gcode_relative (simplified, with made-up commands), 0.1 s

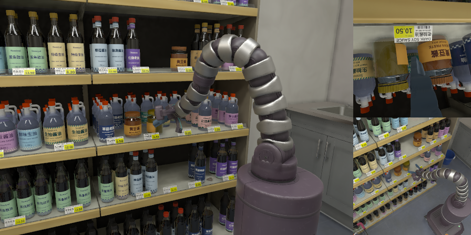R 631 262 935, 82 29 -50, -34 94 -1, 114. Camera -676 675 1303, 90 -36 -24, -37 -93 1

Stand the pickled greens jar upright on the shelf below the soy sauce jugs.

G91 G1 X11.6 Y0.4 Z-3.1
